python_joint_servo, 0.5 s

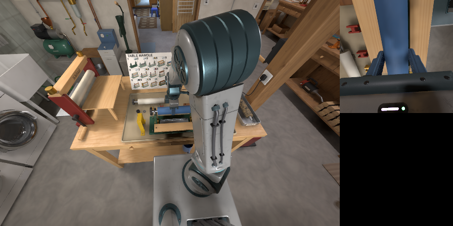R joints -45 14 -33 128 12 41 -87, 420 96 190, 1 0 -100, -100 0 -1, 47. Torso joints 600. Base. Camera -3 145 742, 59 -4 -81, -7 -100 0
arm.servo_j([-0.783, 0.241, -0.582, 2.226, 0.207, 0.717, -1.515])
arm.gripper.move(0.047)
torso.move(0.600)
base.move(0.000, 0.000, 0.000)

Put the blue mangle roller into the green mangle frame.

arm.servo_j([-0.715, 0.341, -0.516, 2.262, 0.301, 0.595, -1.601])
arm.gripper.move(0.038)
